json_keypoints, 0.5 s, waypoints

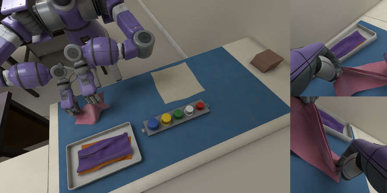R 404 -156 31, 9 3 -100, 96 -25 8, 0, tips 10 43 123, 19 53 126, 4 59 124, -13 51 121. L 447 -35 132, 5 1 -100, -100 2 -4, 0, tips 17 -50 121, 21 -63 125, 4 -59 124, -12 -58 122. Base. Camera 867 122 674, -53 12 -84, 35 93 -9
{"right": {"points": [393.1, -159.7, 150.0, 393.9, -153.4, 29.8, 413.2, -158.5, 31.3], "thumb": [9.6, 42.7, 122.5], "index": [18.7, 52.8, 126.0], "middle": [4.1, 58.7, 123.9], "ring": [-12.6, 50.5, 121.2]}, "left": {"points": [441.6, -35.8, 251.8, 437.1, -34.9, 131.5, 457.0, -35.3, 132.4], "thumb": [16.8, -50.1, 120.8], "index": [20.9, -63.1, 125.2], "middle": [4.2, -58.8, 123.6], "ring": [-12.1, -57.8, 121.7]}, "base": [0.0, 0.0, 0.000]}

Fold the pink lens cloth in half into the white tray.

{"right": {"points": [406.6, -182.7, 178.9, 406.0, -175.9, 58.7, 425.6, -179.7, 60.1], "thumb": [18.3, 64.4, 112.6], "index": [19.6, 34.5, 118.1], "middle": [4.4, 55.5, 121.8], "ring": [-12.6, 50.4, 121.2]}, "left": {"points": [441.6, -36.0, 251.6, 436.9, -35.1, 131.3, 456.8, -35.5, 132.1], "thumb": [17.6, -63.3, 113.9], "index": [20.2, -49.1, 120.2], "middle": [4.4, -56.0, 122.5]}}
